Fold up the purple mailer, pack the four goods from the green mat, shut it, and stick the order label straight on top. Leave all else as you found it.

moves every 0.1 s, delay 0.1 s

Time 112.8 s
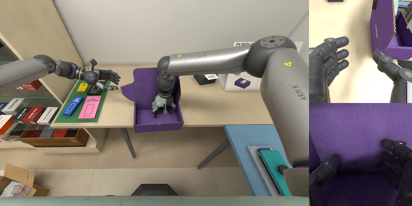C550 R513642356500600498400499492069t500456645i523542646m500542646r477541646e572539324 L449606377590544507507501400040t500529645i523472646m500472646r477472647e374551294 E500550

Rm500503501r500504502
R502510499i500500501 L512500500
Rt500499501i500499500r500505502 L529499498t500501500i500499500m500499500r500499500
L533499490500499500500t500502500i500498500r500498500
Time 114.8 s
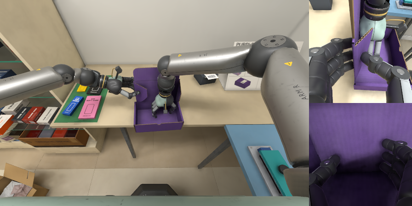C550 R514642356499600498400499493071t500455645i523543646m500544647r477541646e573539324 L480606363590544508509500400004t500507639i523485644m500486643r477486643e374556293 E500550

Rr500510502 Lt500491497i500510498m500510498
Lt500491497i500510498m500509498r500509498
Rt500499501r500511502 Li500510498m500510498r500509498
Lt500490496i500511497r500510497
Rr500512501 L506500497t500489495m500511497
Rr500513501 Li500511496
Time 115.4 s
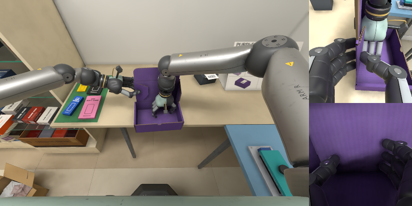C550 R514642355499600498400499493071t500455645i523543646m500544647r477541647e573538324 L480606363590544508509501400000t500506641i523488645m500488645r477488644e375556293 E500550

R502511499m500500499
Rr500513501 L506500496t500495498i500505499m500505499r500505499
Rm500499500 L504500495t500501500i500500501m500499500r500500501
Rr500514501 L503500495i500499500r500499500
L503500494t500501500
L501501495t500501500i500501499m500501499r500501499
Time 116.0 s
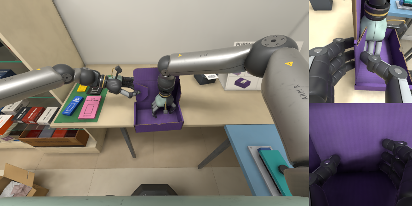C550 R514642355500600498400499492070t500456645i523543646m500543647r477542647e573538324 L480606362590543508509501400006t500508641i523484646m500484646r477484646e374555292 E500550

Rr500514501 L500501495i500503499m500503499
L496501494t500503500i500501499m500501499r500500499
Rt500498500r500515500 L490501494t500513502i500496499m500496499r500495499
L484501493t500521503i500492499m500491499r500491499
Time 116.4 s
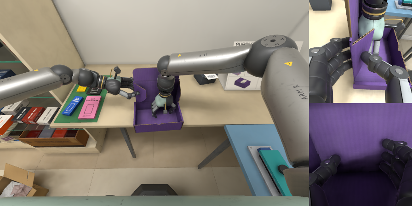C550 R513642355500600498400499492070t500456645i523543646m500544647r477542647e572538324 L477606361590543507508501400015t500512641i523478647m500479646r477479646e372555291 E500550

L480501493t500522503i500493499m500493500r500492500
L474501494t500510502i500498499m500498500r500497500
Rt500497500m500499500 L465501495t500505501i500497499m500496500r500497500
L459501495501502501500t500504501i500494500m500495501r500495501e490491482
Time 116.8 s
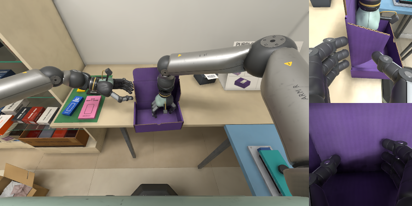C550 R513642356500600498400499493070t500456645i523543646m500543647r477545646e572539324 L466606358590543507508500400038t500529644i523472646m500472646r477473646e367555284 E500550

Rt500497500 L457502495502504503500t500507501i500492501m500492501r500492501
R499506499502499499500t500496500i500501500 L461505494505509507500t500510500i500491501m500491500r500489500
R495499498508497499500t500497500i500500501r500511501 L469510493508515510500t500512500i500490501m500489500r500488500
R489495501512492499500i500501500r500507501 L476511492510519513500t500513500i500489500m500488500r500488500
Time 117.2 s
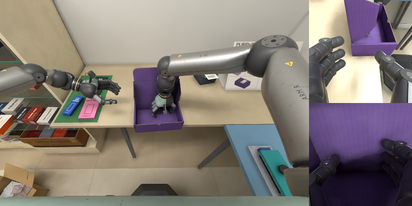C550 R513642355500600503400500491071t500453645i523541646m500542646r477554647e573538323 L449609355586550499495508400057t500537645i523462647m500463647r477462646e366550280 E500550

R484494505515486499500t500504500i500500501m500499500r500497500 L478510491512521514500t500513500i500488500m500488500r500488500
R483495509515484498500t500510500i500497500m500496500r500490500 L477509490512521514500t500513500i500488500m500488500r500488500
R486496514512486498500t500517498i500493499m500492499r500486499 L478510489512520514500t500513500i500488500m500488500r500488500
R491498521507490499500t500518497i500492499m500492499r500487499 L478511490512521515500t500512500i500489500m500489500r500489500
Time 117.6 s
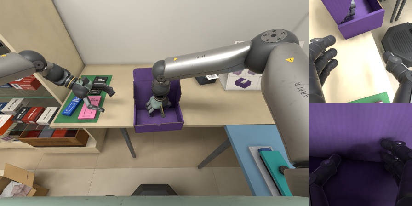C550 R506640360499597523405506471061t500461645i523539646m500539646r477547647e569535323 L438614350572567486463521410085t500551645i523448647m500448647r477448647e370541286 E500550

R497499526503496500500t500495500i500505500m500504500r500495499 L478511491511521515500i500494500m500494500r500494500e514475515
R501500529t500489501i500507501 L478511491512521515500
R501499529t500486502r500502501e487503501 L478511489512521515500e506488506
R501497520498504501500t500490500i500505500 L477511489512520515500
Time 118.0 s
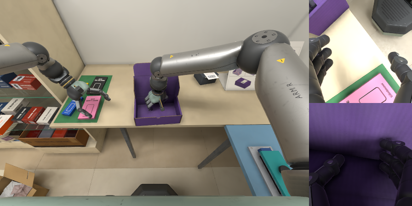C550 R504640372498597525406507467065t500459645i523541647m500542646r477542646e565536324 L428619346551584480433525430098t500559645i523442647m500442647r477442647e373533289 E500550

R503494509496511502500t500497500i500501500m500499500r500499500 L477511489511520514500
R506489496493515503500t500504500i500495500m500496500r500495500 L478511489511520514500
R510483486490517503500i500493500m500495500r500492499 L479511489512520514500
R513474477489513503500t500505500i500495500m500495500r500495500 L480510489512520514500
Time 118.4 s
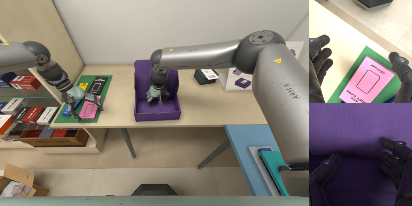C550 R507635372499599515401501487064t500458645i523539647m500540646r477539647e565535323 L417625341527595484411519458099t500559645i523442647m500442647r477442647e373530286 E500550

R517466469489506502500t500505500i500495500m500495500r500495500 L478511489512520514500
R524466468490501504500t500507500i500493500m500493500r500494500 L479511489511519514500
R533471471492500509500t500510500i500490500m500490500r500491500e552487486 L479511488512520513500e490508487
R542479475494500514500t500512500i500489500m500489500r500489500 L485508491509515510500e491510489
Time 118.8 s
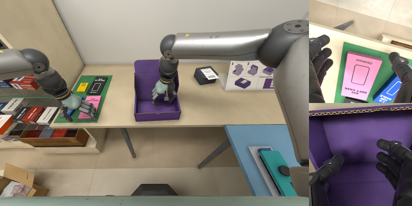C550 R517622359492600501401492493051t500464645i523532647m500533647r477532647e583529319 L407630337505600497401504490099t500559645i523442647m500442647r477442647e369531281 E500550

R549485478496501518500t500505500i500499500m500498500r500499500 L494503495504506505500
R551489481495506520500t500508498i500496499m500496499r500496499
R548490482492513521500t500501500i500498500m500499500r500498500 L501499500
R540489482488520520500t500504500i500495500m500495500r500495500
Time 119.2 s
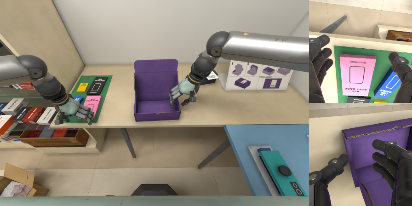C550 R536616351464593496407464504037t500472644i523527646m500527646r477527646e615535303 L404631337500600500400500495099t500559645i523442647m500442647r477442647e367532279 E500550

R534488481485526520500t500503501
R531488481483530520500t500504500i500496500m500496500r500496500
R530488481482530519500t500501500i500499500m500499500r500499500
R530488481481531519500t500511497i500494499m500494499r500494499
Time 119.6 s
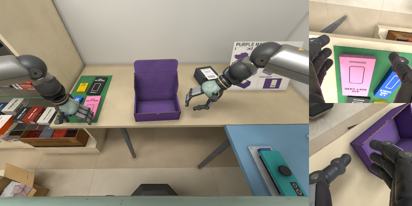C550 R549611343437577497433447551030t500475645i523523646m500523646r477523646e635545280 L404631337500600500400500495099t500559645i523442647m500442647r477442647e367532279 E500550

R529488481481532520500t500501500i500499500m500499500r500499500
R529489480482532520500t500504500i500498500m500498500r500498500
R529488479482531519500t500509498i500495499m500495499r500495499
R521490485487522514500t500499501i500501501m500500501r500501501
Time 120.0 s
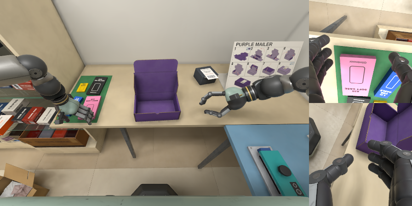C550 R561605335420558514482454587022t500480644i523520646m500520646r477520646e645550252 L404631337500600500400500495099t500559645i523442647m500442647r477442647e367532280 E500550

R509496493494510507500t500497501
Ri500503501m500503501r500503501
Ri500501500
hold
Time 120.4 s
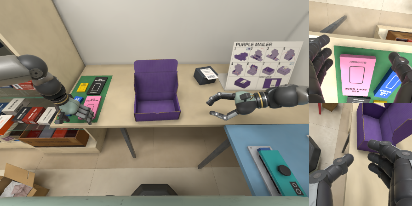C550 R564604334418554518493458590025t500478645i523521647m500521647r477521647e646550246 L404631337500600500400500495099t500559645i523442647m500442647r477442647e367532280 E500550

R500499498500500500500
hold
L498499498
hold
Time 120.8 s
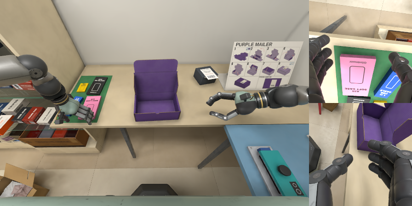C550 R564604334418553518493458590026t500478645i523521647m500521647r477521647e646550246 L404631337500600500400500495099t500559645i523442647m500442647r477442647e367532280 E500550

hold
hold
B501500500
B509500500
L500500499 B522500500
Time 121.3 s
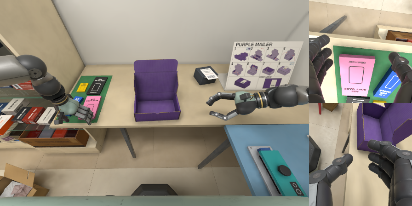C550 R564604334418553518493458590026t500478645i523521647m500521647r477521647e646550248 L404631337500600500400500495099t500559645i523442647m500442647r477442647e367532281 E500550

B534500500
B544500499
B548500499
B544500500
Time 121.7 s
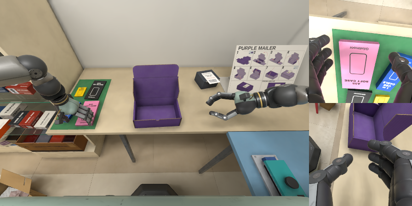C550 R564604335418554518493458590026t500478645i523521647m500521647r477521647e646551250 L404631337500600500400500495099t500559645i523442647m500442647r477442647e367532283 E500550

B537500500
B526500499
B512500500
hold
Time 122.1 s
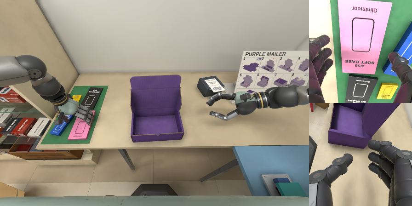C550 R564604333418554518493458591026t500478645i523521647m500521647r477521647e646550244 L404631336500600500400500495099t500559645i523442647m500442647r477442647e366532277 E500550

hold
hold
hold
hold
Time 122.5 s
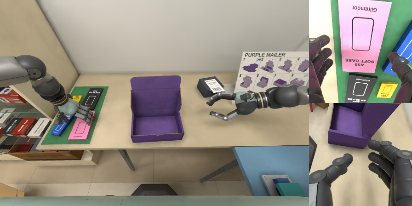C550 R564604334418553519493458590026t500478645i523521647m500521647r477521647e646551247 L404631337500600500400500495099t500559645i523442647m500442647r477442647e367533280 E500550

hold
hold
hold
hold
